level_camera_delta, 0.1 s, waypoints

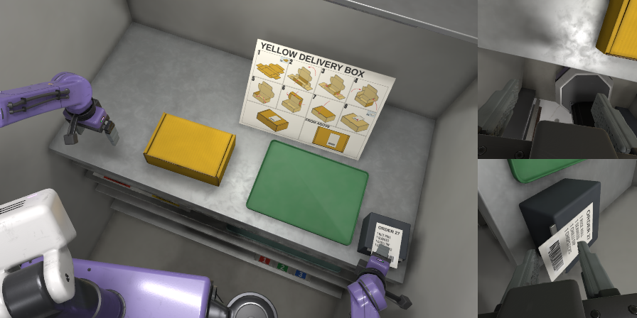R 421 1095 216, 47 68 56, 21 -71 68, 50. L -363 975 528, 0 100 0, 95 0 -32, 94. Base. Camera 1186, 3 91 42, 100 -3 0

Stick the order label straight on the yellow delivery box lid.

R500500500500500500460 L500500500500501500500 B500500500
